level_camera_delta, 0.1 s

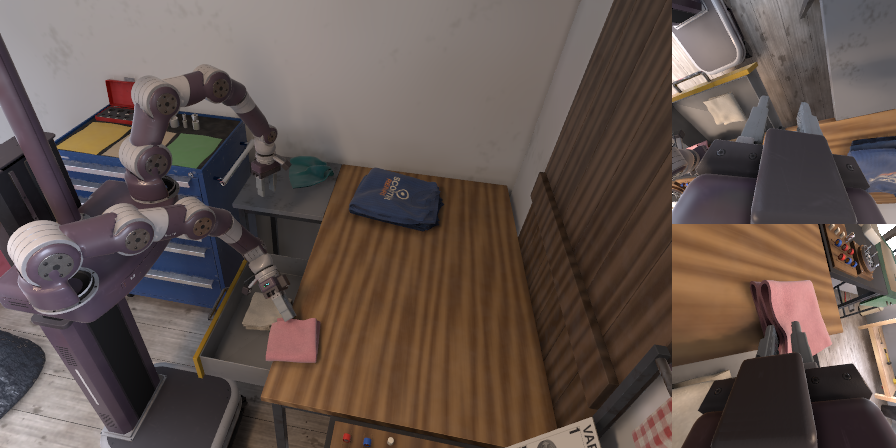R -108 1023 809, 51 57 -65, -19 -66 -73, 22. L -222 895 1271, -4 100 -4, 66 6 75, 43. Base. Camera 1865, 2 64 77, 100 -3 0

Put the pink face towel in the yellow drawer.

R493497508500500500500 L500500500 B500500500
